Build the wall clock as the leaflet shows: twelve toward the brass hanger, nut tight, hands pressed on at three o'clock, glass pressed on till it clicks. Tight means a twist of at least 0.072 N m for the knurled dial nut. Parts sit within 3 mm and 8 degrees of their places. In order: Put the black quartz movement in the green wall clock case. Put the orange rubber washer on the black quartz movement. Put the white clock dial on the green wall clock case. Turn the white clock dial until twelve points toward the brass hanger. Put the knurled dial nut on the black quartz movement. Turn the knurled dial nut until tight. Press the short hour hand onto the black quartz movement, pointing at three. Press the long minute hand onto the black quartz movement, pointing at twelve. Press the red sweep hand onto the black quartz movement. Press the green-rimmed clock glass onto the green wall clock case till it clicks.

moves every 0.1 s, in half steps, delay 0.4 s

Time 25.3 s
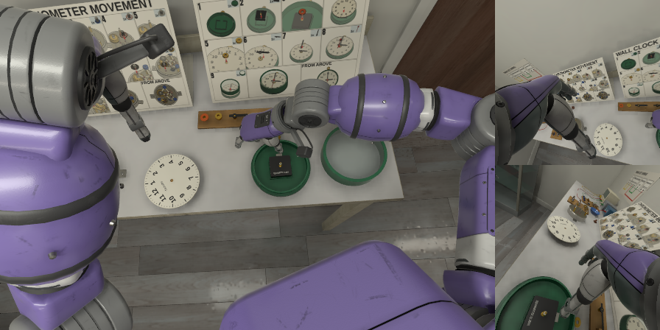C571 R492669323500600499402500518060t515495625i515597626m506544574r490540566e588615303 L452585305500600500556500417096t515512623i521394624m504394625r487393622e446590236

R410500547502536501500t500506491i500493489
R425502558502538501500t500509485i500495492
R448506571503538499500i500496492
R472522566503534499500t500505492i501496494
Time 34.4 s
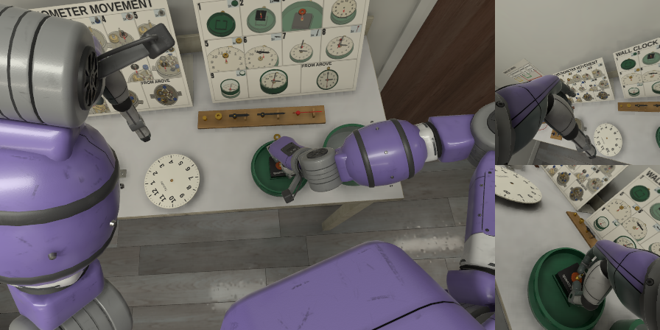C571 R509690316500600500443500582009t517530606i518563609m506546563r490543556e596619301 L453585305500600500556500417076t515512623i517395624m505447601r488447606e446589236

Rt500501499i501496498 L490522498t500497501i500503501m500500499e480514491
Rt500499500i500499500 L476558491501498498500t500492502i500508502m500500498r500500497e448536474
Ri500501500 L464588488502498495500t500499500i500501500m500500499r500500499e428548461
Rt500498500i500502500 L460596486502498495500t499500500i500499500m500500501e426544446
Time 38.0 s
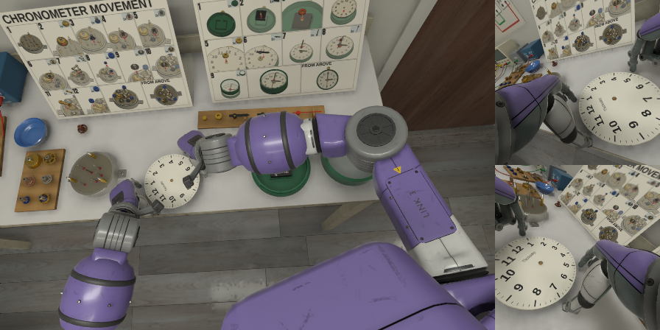C571 R451687319488599490437500577050t515502624i515592625m506544574r490540566e546622303 L421687295512599510563500422051t515498624i515408625m506456574r490460566e418644196

R496498498
R498494499 L502494501
R498486499 L502488501t501499500
R501474498 L502474501
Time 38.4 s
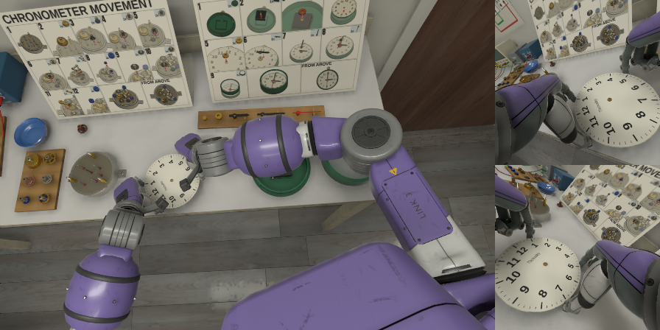C571 R449687318488599490437500577051t515502624i515592625m506544574r490540566e544622302 L422687296512599510563500423051t515499624i515408625m506456574r490460566e419645198

R501462498 L500462500
R498452499t501500501i501500501e501470503 L500450500i501501500
R498444499e501464503 L502444501t502499501
R500442500i501499501e504466502 L502442501
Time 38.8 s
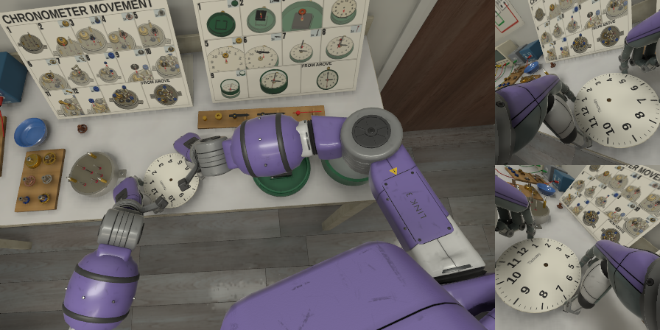C571 R449685318488599490437500577051t514502624i514592625m506544574r490540566e544622302 L423686296512599510563500423051t514498624i514408625m506456574r490460566e419644198

R500444500i501500500 L502444501
R500464500m500500499 L499464502
Rr500500499
hold
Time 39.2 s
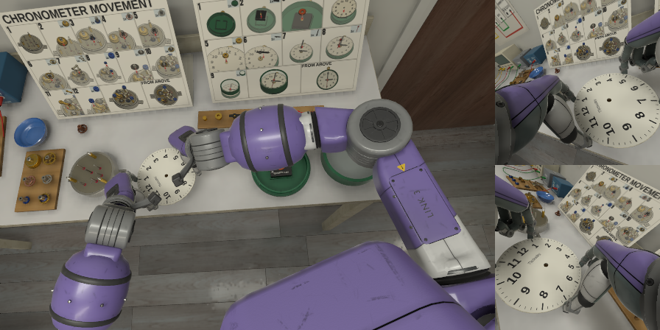C571 R449675318488599490437500577052t514501625i515593626m506544574r490540566e545616303 L423675296512599510563500422051t514499624i515408625m506456574r490460566e417641199

Ri500499500m500500499 L502500501t502499500
B500500499
Li501501501 B499496491
B496489476
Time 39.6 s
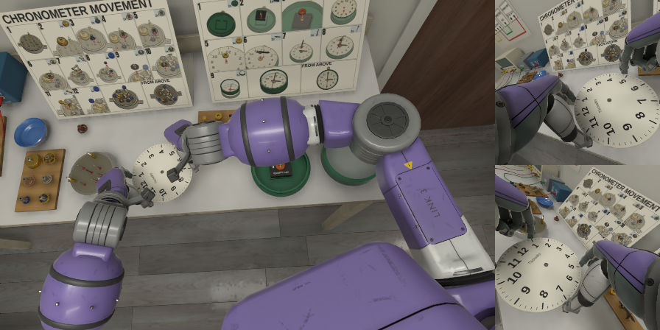C571 R449669318488599490437500577052t514501625i515593626m506544573r490540565e546612303 L422669297512599510563500422051t515498625i515408625m506456574r490460566e417637200

B493481460
L508498501500500500500t501500500i500502500m500500499r500500499 B490474446
Li500501500 B489470438
B488469435
L500500500t500499500m500500499r500500499 B489470437
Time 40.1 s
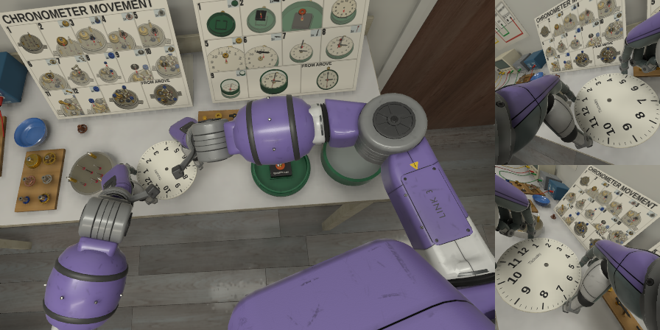C571 R454669321488599491439500579052t514501625i514593625m506544573r490540565e551612303 L427669300512599510561500421051t515498625i515408626m506456574r490460566e419637204

B490473443
Ri501499500 B492479455
B494486469
B497494486
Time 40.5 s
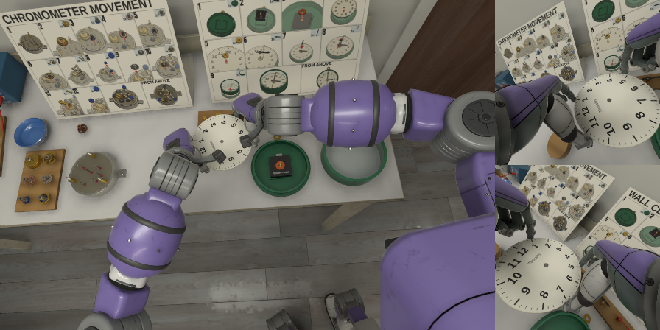C571 R492669336486599493454500589052t514501625i514593625m506544573r490540565e584612301 L462669320514599507546500411051t515499625i515408626m506456573r490460565e436638227

hold
hold
hold
hold
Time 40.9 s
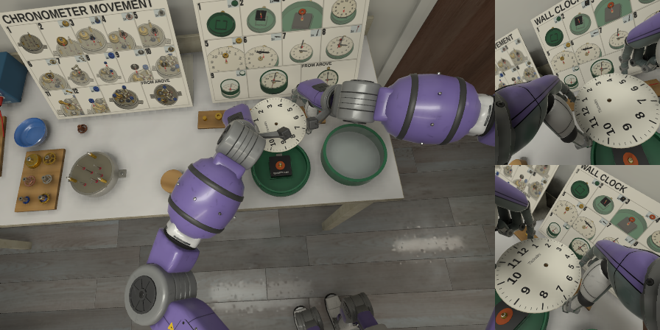C571 R524669343485599495467500594052t514501625i514593625m506544573r490540565e610612296 L492669331514599505533500406051t514499625i515408626m506456573r490460565e453638243

hold
hold
Lt501500500
hold
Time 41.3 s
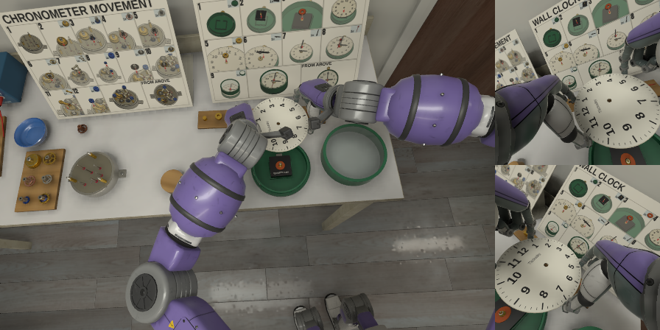C571 R523669342485599495467500594052t514501625i515593625m506544573r490540565e610612295 L492669331515599505533500406051t514499624i515408626m506456573r490460565e453638243

hold
R501500483 L501500483
R500500462500498500500 L500500461500498500500
R500504436 L501504435
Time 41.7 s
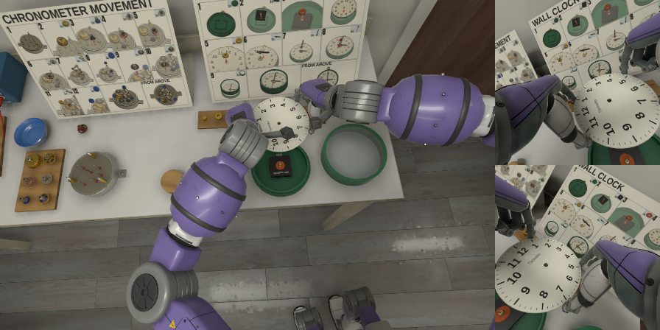C571 R524669343485599495467500594052t514501625i515593625m506544573r490540565e610612295 L492669331515599505533500406051t514499624i515408626m506456573r490460565e453638243

R501514421500496500500 L502514418500496500500
R501538421e516512499 L502538418
R499556436498496499500e504522500 L503556431498498499500
R500550461e500522500 L501552459498498499500
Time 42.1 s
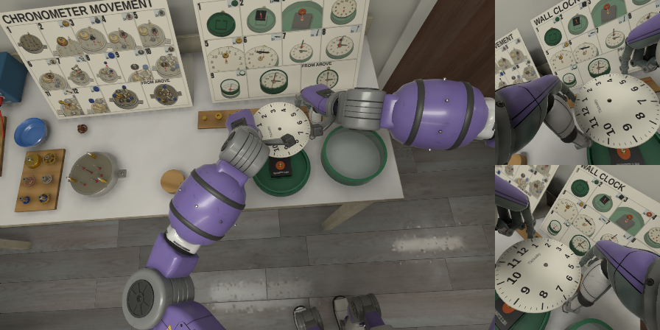C571 R524669337485599495466500594052t514501625i515593625m506544573r490540565e612612295 L492669326514599506534500406052t514499624i515408626m506456573r490460565e452638240

R500530485 L500530485
R499512497 L502514496
hold
R500500500 L500500500
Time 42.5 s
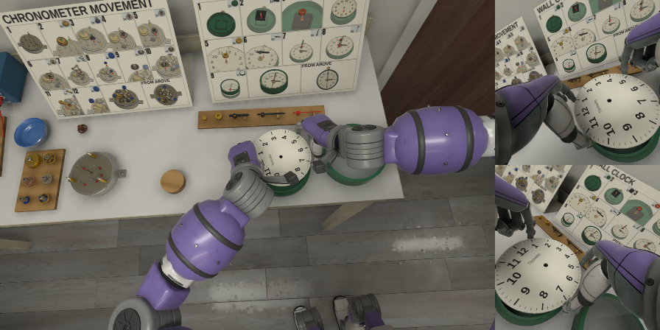C571 R524677322486599494464500593052t514501625i515593625m506544573r490540565e615615295 L493677310514599506536501407052t514499624i515408626m506456573r490460565e445641228

hold
R500502500
R500506500 L500504500t501499500
R498508499 L500510500
R498512499 L500514500
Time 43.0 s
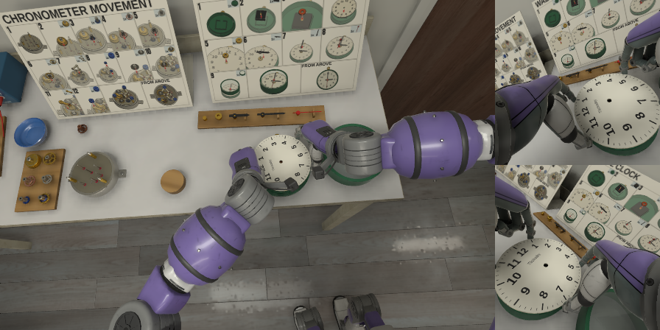C571 R524680321486599494464500593052t514501625i515593625m506544573r490540565e615617295 L493680309515599506536500407052t514499624i515408626m506456573r490460565e445643226

R499514502 L500514500
R499514502 L500514500
R500514500 L502514501
R501514498 L502514501
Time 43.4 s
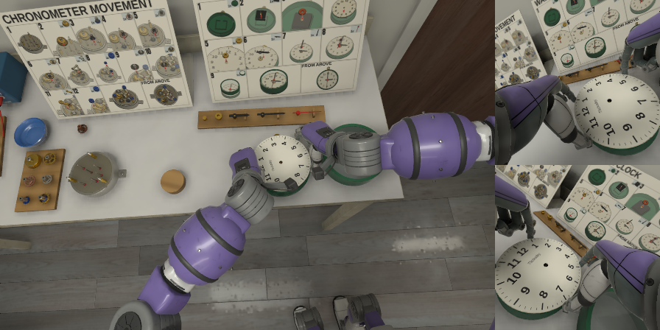C571 R524681321485599494464501593052t514501625i515593625m506544573r490540565e615618295 L493681309514599506536500407052t514499624i515408626m506456573r490460565e445643226

R500514500 L500514500
R500512500 L500514500
R498512499 L500512500
L500508500
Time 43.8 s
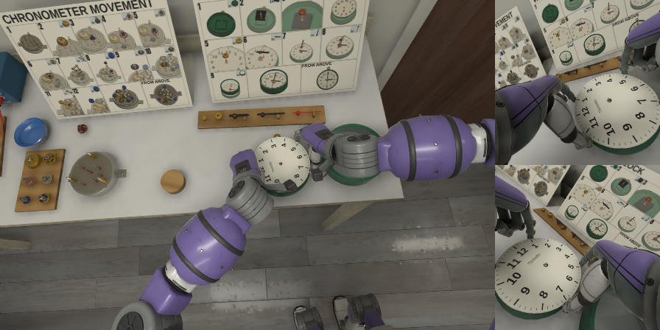C571 R524684321486599494464501593052t514501625i515593625m506544573r490540565e614619295 L493684309514599506536500407052t514499624i515408626m506456573r490460565e445644226

R500504500
hold
hold
R504500502 L496500498
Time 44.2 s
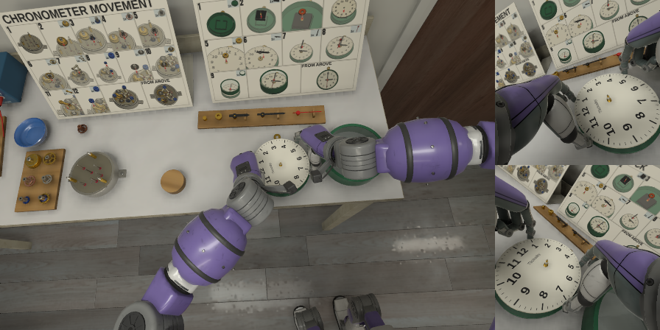C571 R524687322486599494464501593052t514501625i515593625m506544573r490540565e614621295 L493687309515599506536500407052t514499624i515408626m506456573r490460565e446646225

R510500502t500501500 L491500496
R514500504t500499500i500501500 L486500496t500501500i500499500e491488491
R515496507t500498500i500504500m500500501r500500501 L485500495t500503500i500497500m500500501r500500501
R513474506i500503500
R511448505501500498500t500498500e513464500 L496496498i500498500
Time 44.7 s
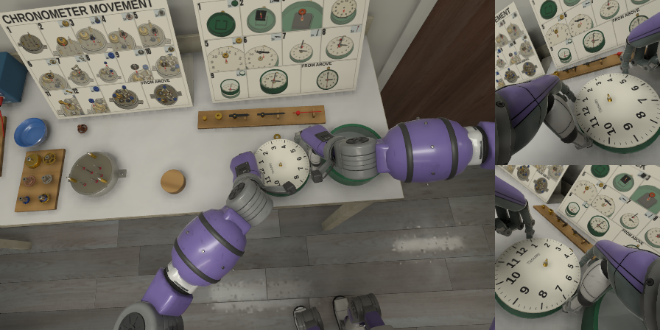C571 R525687322485599494464501593052t515501625i515592625m506544573r490540565e614621295 L492687309515599506536500407051t515499624i515408626m506456573r490460565e446646225

R529436509504500491500m500500501e516448499 L496474498m500500501
R550436516507500484500 L500454500499498502500t500503500i500496500
R570448521506500481500 L530458511497494507500t500505500i500495500
R582456527506500483500 L565472525494490513500t500503500i500497500r500500501
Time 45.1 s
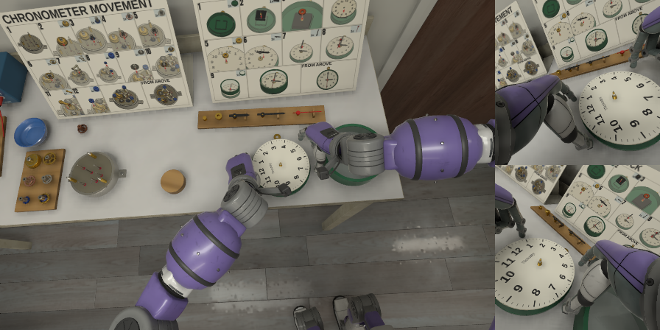C571 R528683323486599494464500593055t515499625i515595625m506544573r490540566e617620294 L490687308515599506536500407055t515501624i515406626m506456574r490460565e444644223

R592476529503500488500e567476478 L588488533492486518500t500506499i500495498
R598490531e577488471 L592498535491484520500t500507499i500494498
R600498530e579498466 L561518521493488515500
R593500527 L523534508
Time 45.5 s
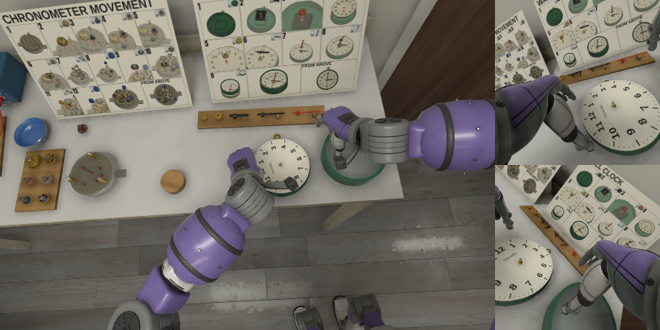C571 R540671326496600499464500593056t515498625i515595625m506544574r490540566e623610293 L493679310511599505539500408062t515505624i515401626m506456574r490460565e445642227

R559500516 L500536500
L498524499
R501500503 L498512499
L500504500
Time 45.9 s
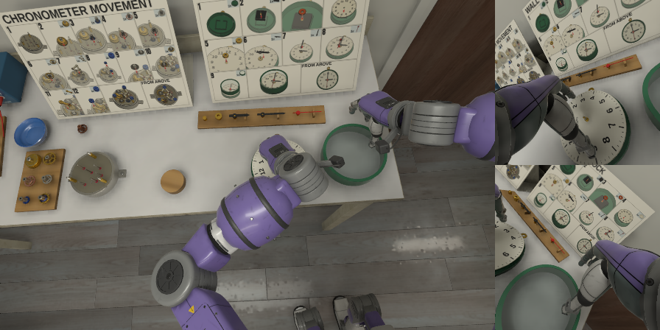C571 R561669333500600500464500593056t515498625i515595625m506544574r490540566e639607287 L508681315500600500547500412070t515512623i515397624m506456574r490460566e460645246

R500500500
hold
hold
hold
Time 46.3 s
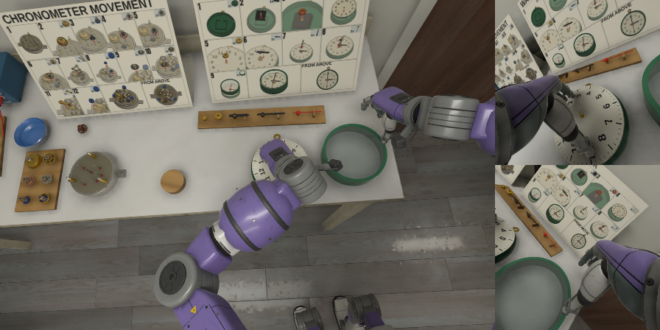C571 R566669335500600500464500593056t515498625i515595625m506544574r490540566e645608284 L508685315500600500547500412071t515513623i515396624m506456574r490460566e461647245

L500502500
L500504500500502500500
L500506500500524500500
L499506502498554499500t501499500
L497506501498574499500i501498499
L497506501500580500500
L500506500500578500500
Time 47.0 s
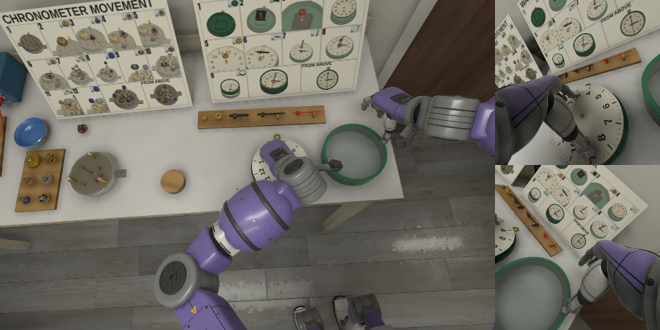C571 R566669334500600500464500593056t515498625i515595625m506544574r490540566e644608284 L508685315500600500547500412071t515513623i515396624m506456574r490460566e461647245

L500506500500578500500t499498501i502498500
L499506502500580500500t498498500
L499508502498580499500
L499508502499580497500t498498500
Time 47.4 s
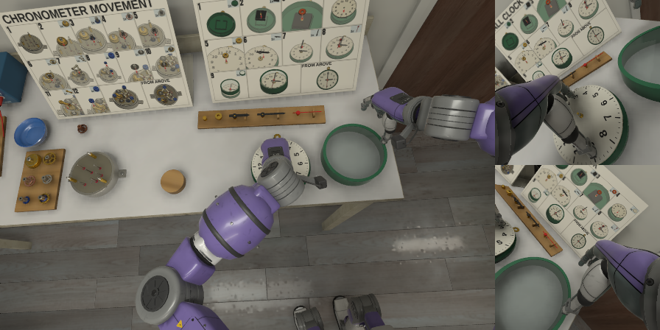C571 R565669334500600500464500593056t515498625i515595625m506544574r490540566e644608284 L508685316500600500501500400072t516513622i514395624m506456574r490460566e454644239

L499506502501578498500t498498500
L501506503500580500500t498496501
L501508503500582500500t498495501
L501508503500582500500t497495501i500502501
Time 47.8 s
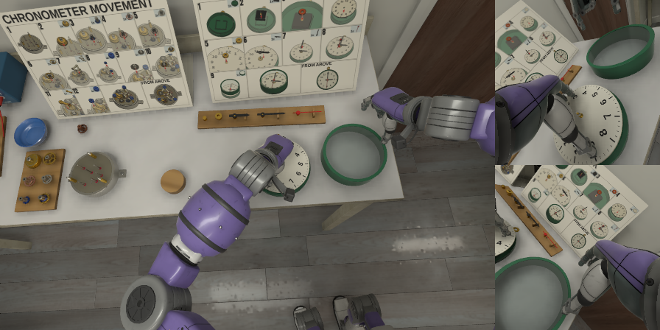C571 R566669334500600500464500593056t515498625i515595625m506544574r490540566e644608284 L508686316499600500446499416073t516513622i515393623m506456574r490460566e450640237

L502506501500580500500
L503506499498556499500
L502506501498524499500i501503501
hold
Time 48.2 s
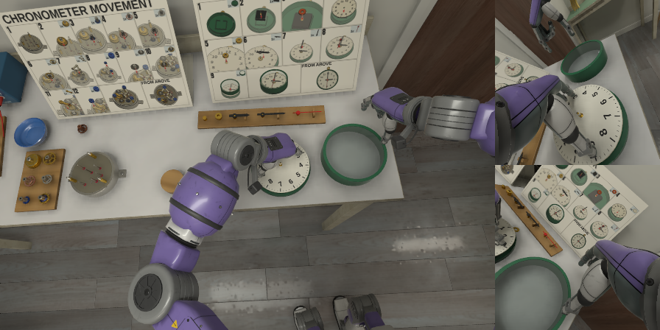C571 R566669334500600500464500593056t515498625i515595625m506544574r490540566e644608284 L508686316499600500409500459073t517512622i516393623m506456574r490460566e454639243

L500506500501502498500t497496500i501503501
Li500503501
Li500503501
L500508500
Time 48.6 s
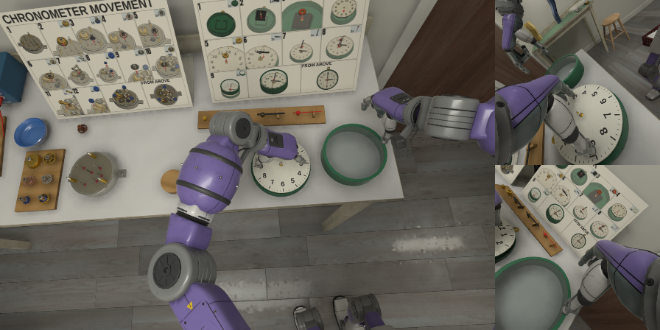C571 R566669334500600500464500593056t515498625i515595625m506544574r490540566e644608284 L508685316500600500400500497071t516511623i515393623m506456574r490460566e461639250

hold
Li500503501
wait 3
Lt498498501
Li499503501
Li499504501
Li500505501
Lt499497500i500505501
Li500505501
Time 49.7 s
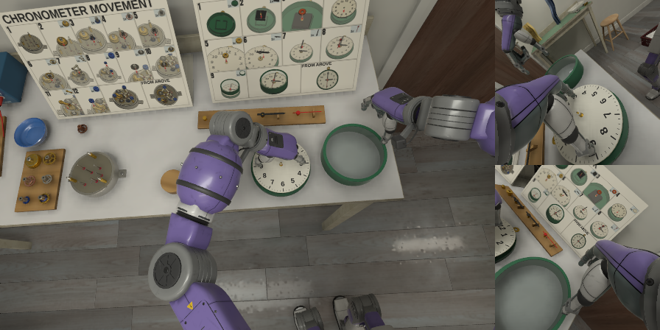C571 R566669334500600500464500593056t515498625i515595625m506544574r490540566e644608284 L508685316500600500400500497070t515510622i516395624m506456574r490460566e462639250

Li500506502
Li500507502
Li500508502
Li500508502
Li500508502
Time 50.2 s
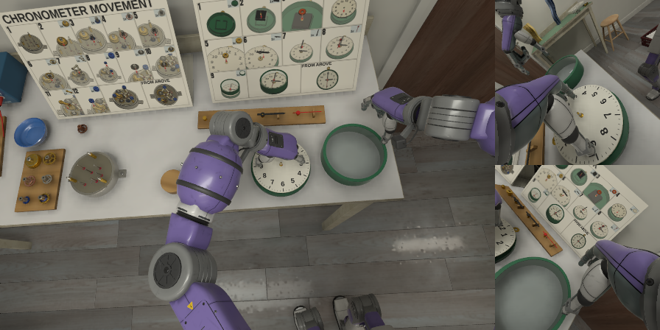C571 R566669334500600500464500593056t515498625i515595625m506544574r490540566e644608284 L509685316500600500400500498068t515510622i515397624m506456574r490460566e462639250

Li501509502
Lt500498501
Li501509502
hold
hold
Lt500498500i501508502
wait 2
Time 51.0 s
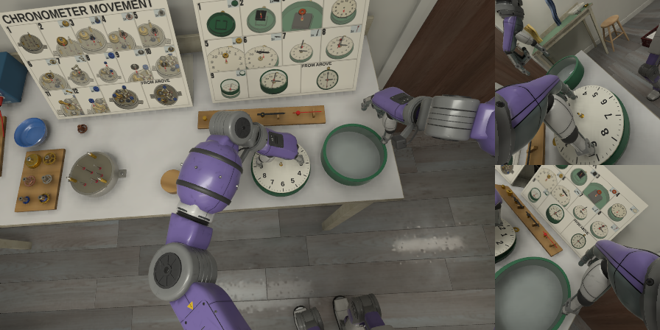C571 R566669334500600500464500593056t515498625i515595625m506544574r490540566e644608284 L509685316501600500400501498066t515510623i515400625m506456574r490460566e462639250

hold
Lt501498501
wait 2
L498504499
L496504500t501494501i501511502
L493482501499498502500t501499500i501507501
L489456504499490502500t500496501i500509502
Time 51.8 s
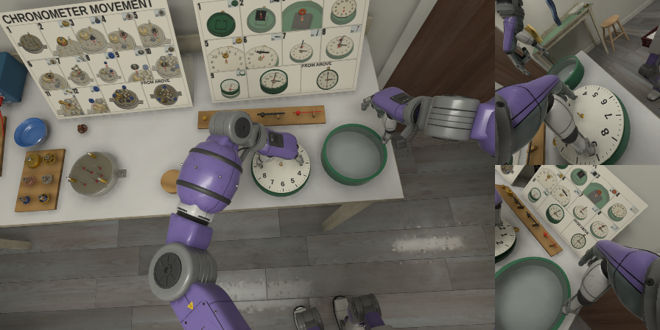C571 R566669334500600500464500593056t515498625i515595625m506544574r490540566e644608284 L509685316501600500400501498066t515509623i515401626m506456574r490460566e462639250

L476444513499470502500t499501501i499497500
L459450523500450500500t499498501i499495499
L447458531500440500500i499494498
L443464533501436498500i500494498
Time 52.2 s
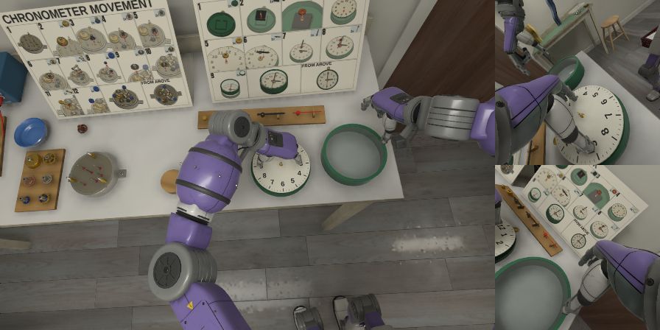C571 R566669334500600500464500593056t515498625i515595625m506544574r490540566e644608284 L508684316501600500400501497058t516506624i516409627m506456574r490460566e461638250

L442478535501436498500t500497500i500495498e471478476
L438490535500436500500t500496499i500498498e477484478
L434496538502434501500i500504498e481488483
L434498538502434501500t500495500
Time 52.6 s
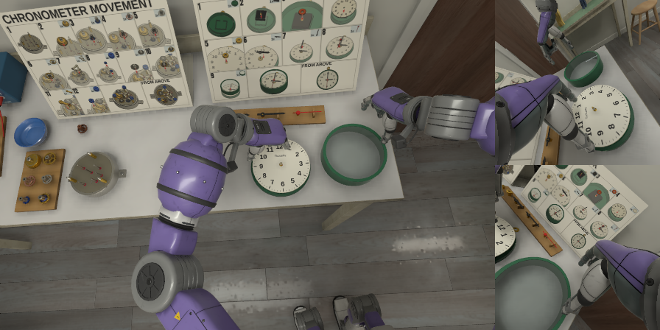C571 R565669334500600500464500593056t515498625i515595625m506544574r490540566e644608284 L500673321500600500406500466058t515505625i515407627m506456574r490460566e456634246

L436500539500436500500t500495499i500507492
L434500538500436500500t500492494
L436502539502436501500t500491489i500504492
L437500542502434501500i500504492
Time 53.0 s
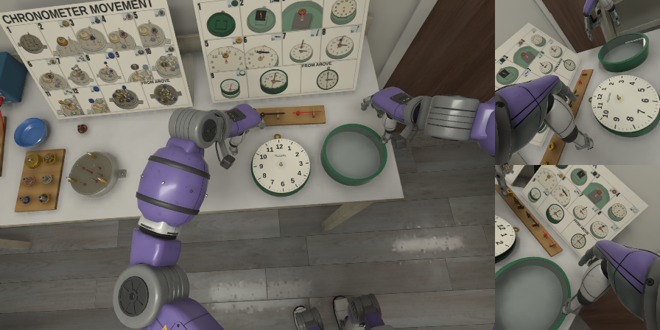C571 R566669334500600500464500593056t515498625i515595625m506544574r490540566e644608284 L487670329500600500433500426053t515500624i515407626m506456574r490460566e451630242

L451502550500434500500t500496491i500504493
L468504556499436502500t501495492i501506492
L485520557499436502500t501494494
L496536547501438503500t501493496i501506497e553502548
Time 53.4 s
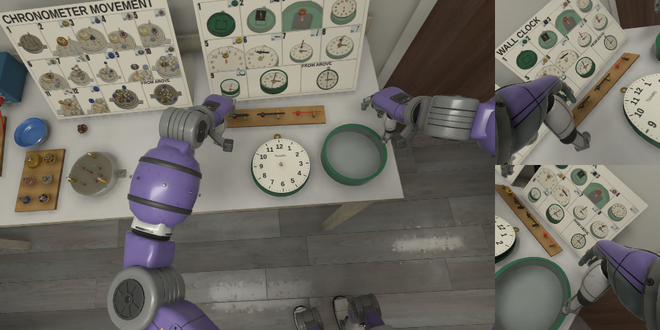C571 R565669335500600500464500593056t515498625i515595625m506544574r490540566e644608284 L473669337501600500475500403040t515491619i515415618m506456574r490460566e450629242

L499554535501438503500e555510547
L500556524501446503500t500495499i500505500e554514540
L503542512499466502500i500505500
L502514505499488502500
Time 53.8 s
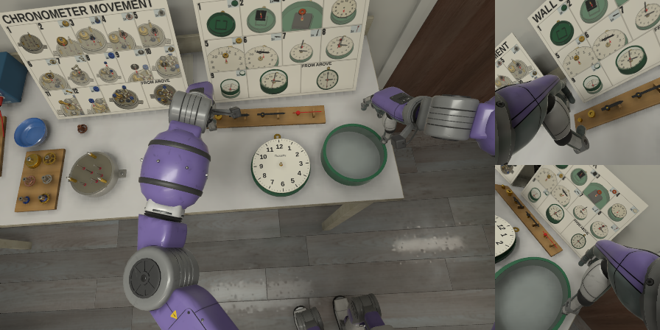C571 R566669335500600500464500593056t515498625i515595625m506544574r490540566e644608284 L465671348501600500522500402030t516484608i516422608m506456574r490460566e457628250

hold
L501502498500500500500t500499500i500501500
Lt501499500
Lt500502500i500501500
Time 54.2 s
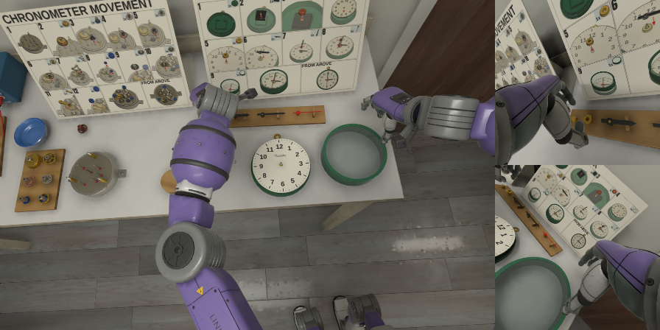C571 R566669335500600500464500593056t515498625i515595625m506544574r490540566e644608284 L465681354500600500556500417021t516478606i517428608m506456574r490460566e468630258

L502504501t500499500i500503499m500500499r500500499
L504520502t500499500i500499500m499500500r500500499
L504538502i500499500m500500501r500500499
L502544501m500500501r500500501
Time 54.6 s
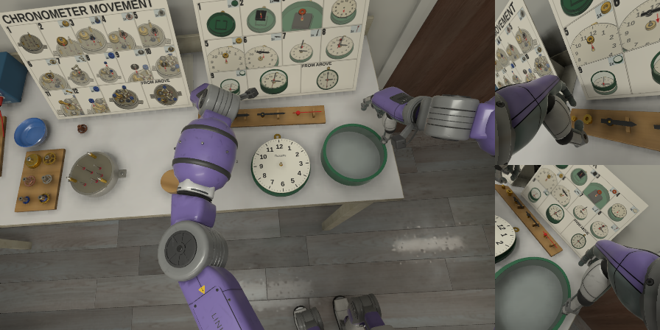C571 R565669334500600500464500593056t515498625i515595625m506544574r490540566e644608284 L465681354500600500557500418018t516477606i517430608m506456574r490460566e468630258

L500536500r500500501
L500522500
hold
hold
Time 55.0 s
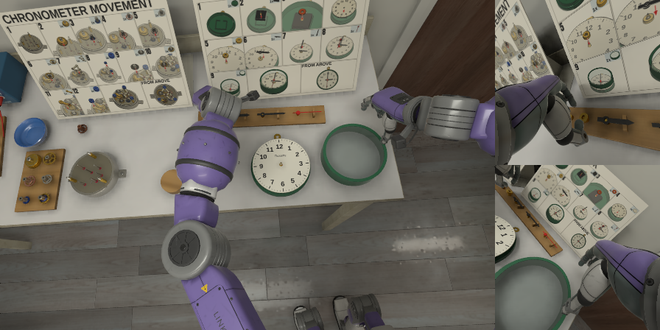C571 R566669334500600500464500593056t515498625i515595625m506544574r490540566e644608284 L465685354500600500557500418017t517476606i517431607m506457574r490460565e470632259

Lt500498500i500503500
Lt501495500i501505500
hold
Li500505500
Lt500498500i500505500
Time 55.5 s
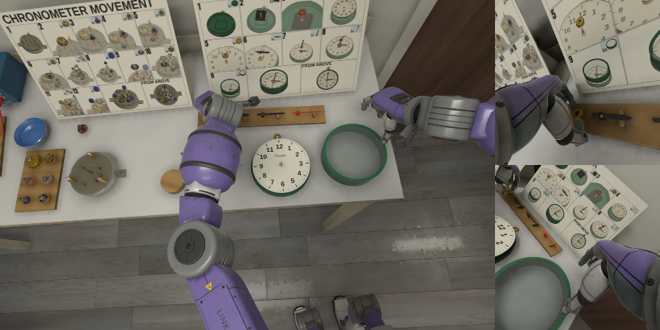C571 R565669334500600500464500593056t515498625i515595625m506544574r490540566e644608284 L465690354500600500557500418017t517476606i517430607m506457575r490460566e471634259

Li500505500
Lt500498500i501505500
Lt500497500i501505500
Lt500501500i500501500
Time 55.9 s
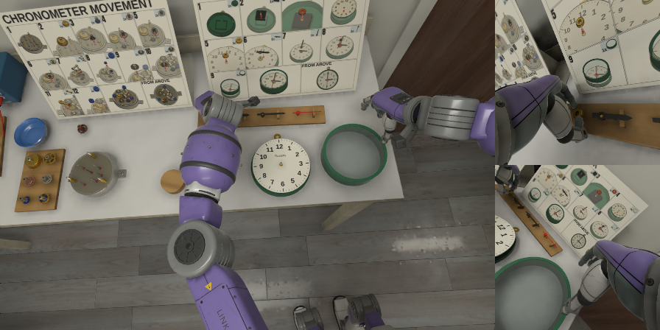C571 R565669334500600500464500593056t515498625i515595625m506544574r490540566e644608284 L465690354500600500557500418010t518471606i518436608m506457575r490460566e471634259

L500494500t500498499i500502498m500500498r500500499
L500484500t500497498i500503497m500500497r500500497
L500458500t501495498i501504498m500500497
L500440500i501506498m500500497r500500497
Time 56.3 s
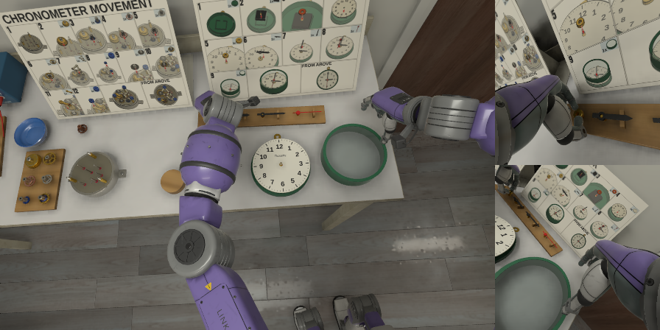C571 R565669334500600500464500593056t515498625i515595625m506544574r490540566e644608284 L465690354500600500557500418006t517470607i518440609m506457575r490460566e471634259

L500456500t500495498m500500497r500500497
Li501507497m500500497
Lm500500497r500500497
hold
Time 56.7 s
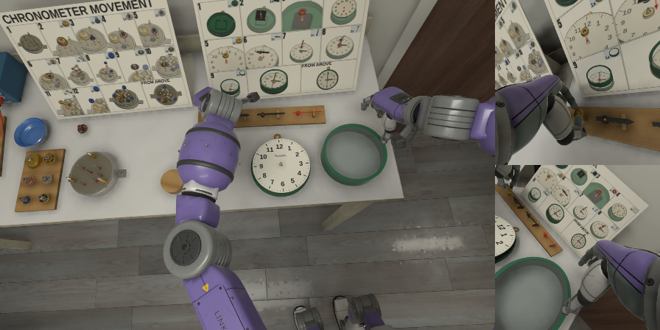C571 R565669335500600500464500593056t515498625i515595625m506544574r490540566e644608284 L465684354500600501557501418006t518469607i518439608m506456572r490460564e470633259

R504500500 L501492498500496500500t500495497m500500497r500499497
R523500506 L501460483500480500500
R545500512 L503430464500460500500m500500497r500499498e480466495
R556500512 L511442441500452500500
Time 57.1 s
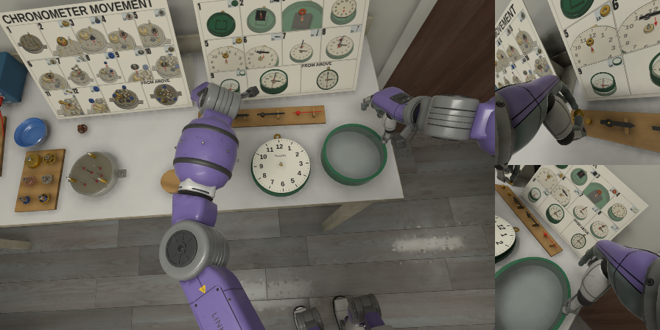C571 R565669335500600500464500593056t515498625i515595625m506544574r490540566e644608284 L465680354500600500557500418006t518469607i518440608m506456568r490460560e469630258

R554500511 L523470425500450500500m500499498r500499498
R533500509 L550490424498448499500
R512500503 L576498435498448499500
R502500501 L590502442497450501500
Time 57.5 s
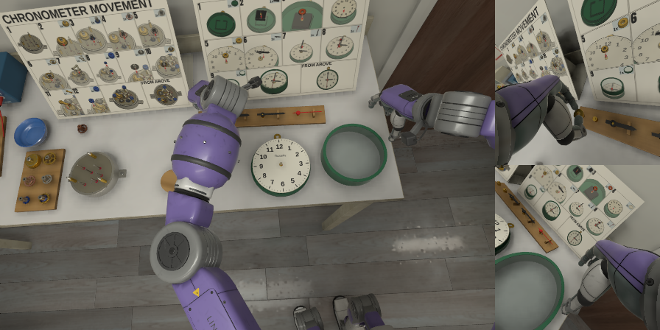C571 R572669336500600500464500593056t515498625i515595625m506544574r490540566e648608282 L466671349500600501572501430006t518469607i518440608m506456565r490459558e466627258

L592504443496450500500e544502529
L595506442496448498500e543464535
L592510443498448499500e543432535
L584526446498448499500e549440533
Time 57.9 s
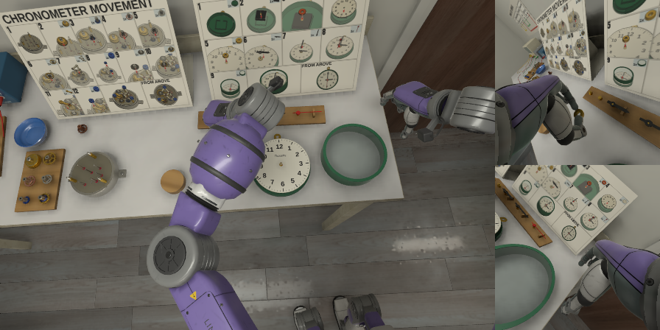C571 R578669337500600500464500593056t515498625i515595625m506544574r490540566e653609279 L478668334500600502592501461006t518469607i518440608m506455563r490458556e465628256

L573544450498450499500e553468529
L557556462496460498500e547492522
L540554474498472499500e542500519
L522536486498484499500e525502512
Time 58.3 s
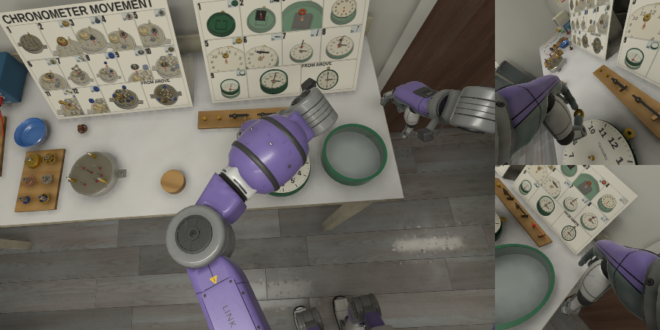C571 R578668337500600500464500593056t515498625i515595625m506544574r490540566e653609279 L497670322499600501600501498006t518469607i518440608m506455563r490458556e473622263

hold
hold
hold
hold
